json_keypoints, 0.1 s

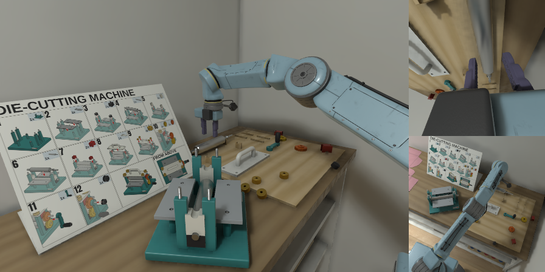R 735 -152 79, 0 0 -100, 100 -2 0, 42. Base. Camera 227 464 336, 64 -70 -32, -75 -66 -3
{"arm": {"points": [735.6, -151.8, 198.5, 704.6, -151.9, 78.6, 766.3, -152.9, 78.5]}, "base": [0.0, 0.0, 0.000]}

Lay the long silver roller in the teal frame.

{"arm": {"points": [734.6, -151.8, 189.5, 703.6, -151.8, 69.6, 765.3, -152.9, 69.5]}, "base": [0.0, 0.2, 0.000]}
